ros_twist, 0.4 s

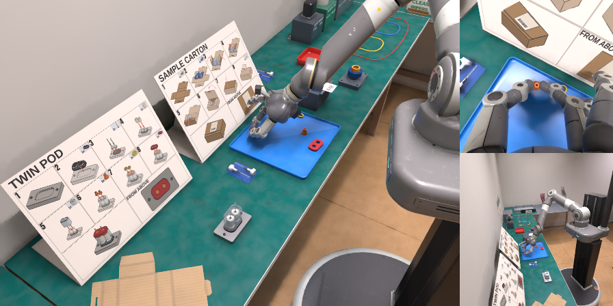R 531 -233 42, 58 4 -81, 17 -98 7, 8, tips 0 -16 176, 30 112 167, 0 15 178, -30 114 166. Camera 289 750 880, 23 -69 -68, -95 -31 -1

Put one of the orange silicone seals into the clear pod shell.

twist: {linear: {x: -0.009, y: 0.078, z: 0.102}, angular: {x: -0.02, y: 0.04, z: 0.18}}
gripper: {position: 0.000}
thumb: {thumb_x: 0.000, thumb_y: 0.000, thumb_z: 0.000}
index: {index_x: 0.000, index_y: 0.000, index_z: 0.000}
middle: {middle_x: 0.000, middle_y: 0.000, middle_z: 0.000}
ring: {ring_x: 0.000, ring_y: 0.000, ring_z: 0.000}
